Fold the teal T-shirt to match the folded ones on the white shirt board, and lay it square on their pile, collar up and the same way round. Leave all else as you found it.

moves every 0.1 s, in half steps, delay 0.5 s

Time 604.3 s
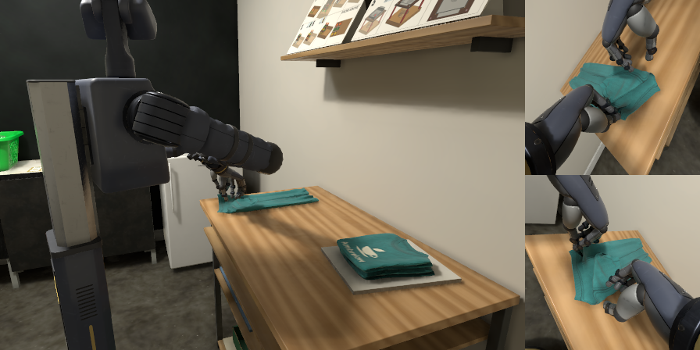C515 R465609568501600501562498579031t513523623i522568627m503570626r487570622l472571609e501552485 L452613599502600500402502522000t514452622i522453624m505446626r488453621l472451609e352570586

R502506501 L500516500
R502504501
hold
hold
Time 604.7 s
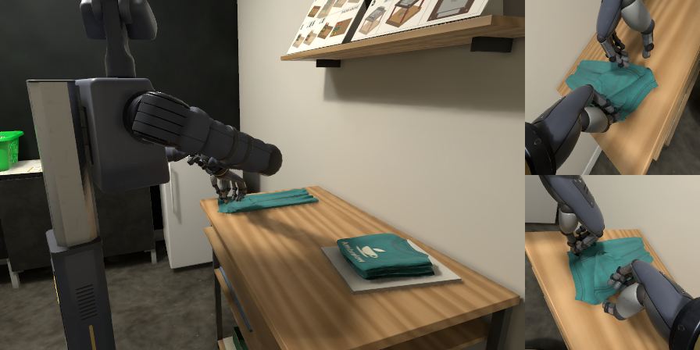C515 R466611568501600501562498579031t514524624i522570626m504570626r487570622l472572609e500553485 L452618599502600500402502522000t514452622i522453624m505446626r488453621l472451609e353572584

R499504502e496508500
R498508506e493510501
R497512507e488516502
R497512507e487520499
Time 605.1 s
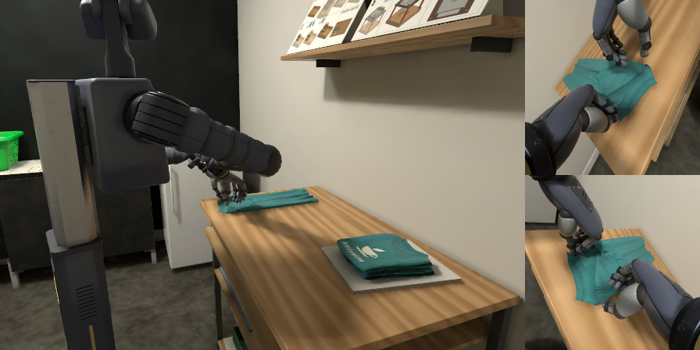C515 R466612569501600501562498579030t515524624i521569626m504569625r487570622l472572609e500553485 L452620598502600500402502522000t513452622i522453624m505446626r488453621l472451609e353572584

R498516506e488522497
R498516504e489522495
R499518502e491518496
R502518501
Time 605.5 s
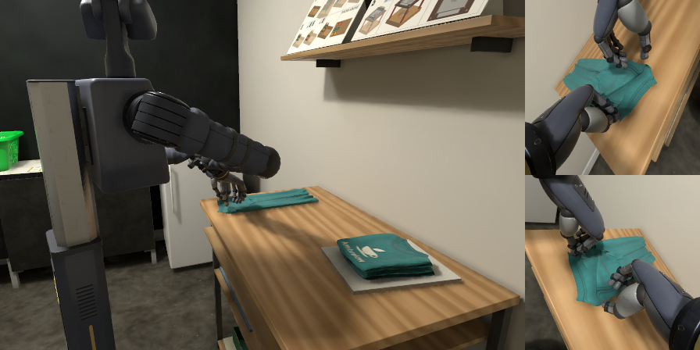C515 R465614570501600501562499579030t515524624i521569626m504569625r487570622l472572609e498555485 L452620598502600500402502522000t513452622i522453624m505446626r488453621l472451609e353572584

R500520500
R500516500
R500514500
R500512500
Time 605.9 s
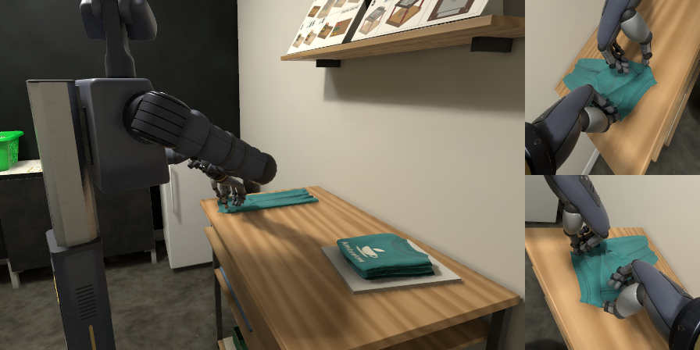C515 R465618571501600501562498579030t515524624i521569626m504569625r487570622l472572609e496559484 L452620598502600500402502522000t513452622i522453624m505446626r488453621l472451609e353573584

hold
Ri500500499
hold
Rm499501501
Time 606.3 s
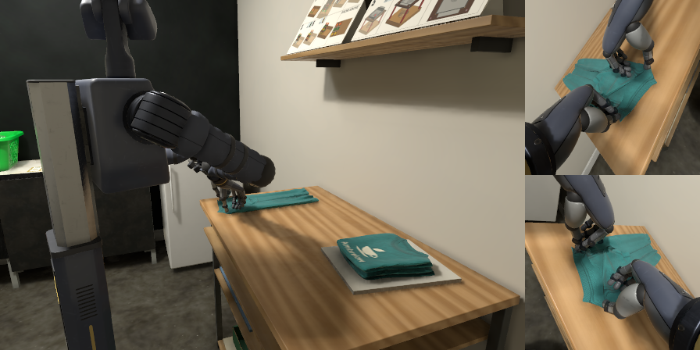C515 R465621571501600501562498579030t515524624i521569626m504569625r487570622l472572609e495561484 L452620598502600500402502522000t513452622i522453624m505446626r488453621l472451609e353573584

Ri499500500
Rt500502500m500500501r500498500l500498500
Rt500505500i500497500m500496500r500494500l500495500
Rm500495500l500495500
Rt500505500i500496500m500495500r500494500l500495500
Rt500505500i500497500m500495500r500494500l500495500
Ri500497500m500495500r500494500
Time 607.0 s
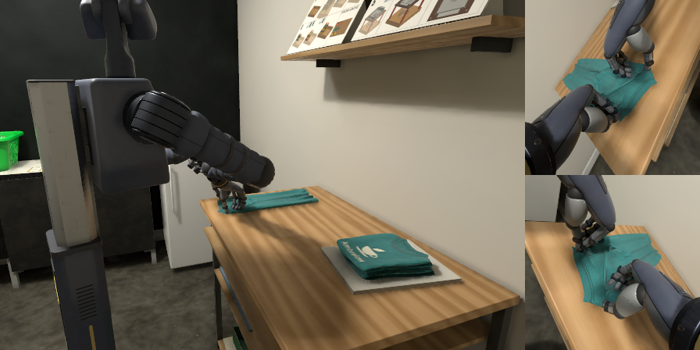C515 R465621571501600502562498579030t515524624i521569625m504568625r487570622l472572609e495561484 L452620598502600500402502522000t513452622i522453624m505446626r488453621l472451609e353573584

Rt500505500i500496500m500495500r500494500l501495500
Rt500505500m500495500r500494500l501496500
Rt500505500i500496500m500495500r500494500l500496500
Rt500505500i500496500m500495500r500494499l500496500
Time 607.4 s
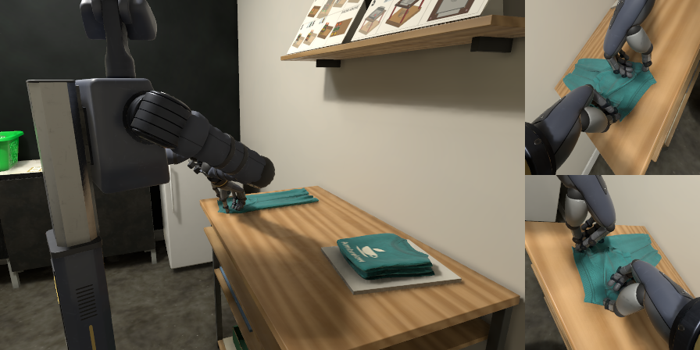C515 R465621571501600502562498579021t515529624i521566625m504564625r487563622l472566609e495561484 L452620598502600500402502522000t513452622i522453624m505446626r488453621l472451609e353573584

Rt500506500m500494500r500494499l500496500
Rt500506500i500496501m500494500r500494500l500496500
Rt500506499i500496500m500494499l500496500
Rt500508499i500494500m501499499l500496500
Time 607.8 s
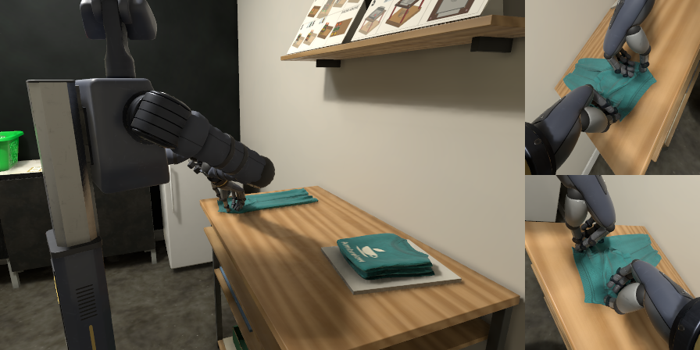C515 R465621571501600502562498579012t515534625i521563625m504559625r487555622l473560609e495561484 L452620598502600500402502522000t513452622i522453624m505446626r488453621l472451609e353573584

Ri500493499l500496500
Rt500503499i500493499l500496500
Rt500506497i500495498m500497499r500501499l500498500
Rt502522491i499488495m500493497
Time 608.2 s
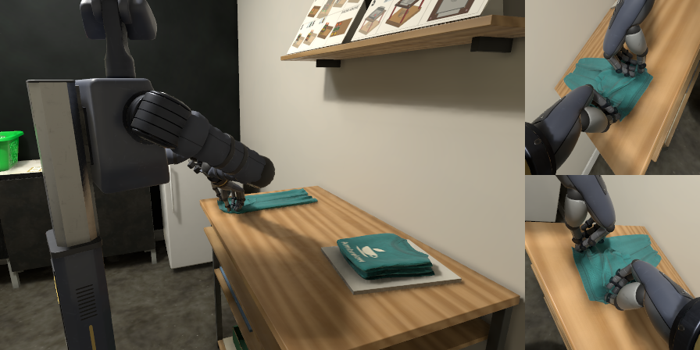C515 R465621571501600502562498579003t515539625i521559626m503555626r487549622l472555609e495561484 L452620598502600500402502522000t513452622i522453624m505446626r488453621l472451609e353573584

Rt504537482i498481491m500489495
Rt505543476i498477489m501487494
hold
hold
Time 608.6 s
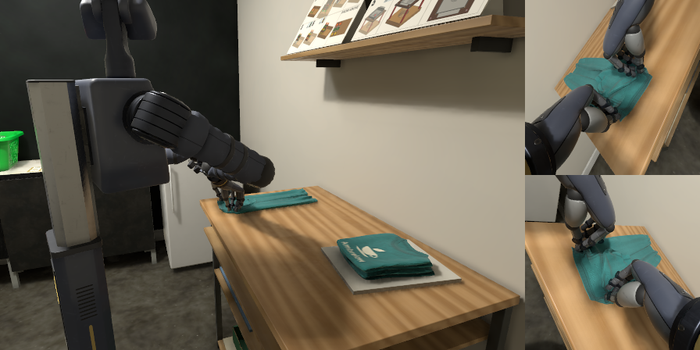C515 R465621571501600502562498579002t515539626i521556627m504556626r487547622l472550609e495561484 L452620598502600500402502522000t513452622i522453624m505446626r488453621l472451609e353573584

hold
hold
hold
hold
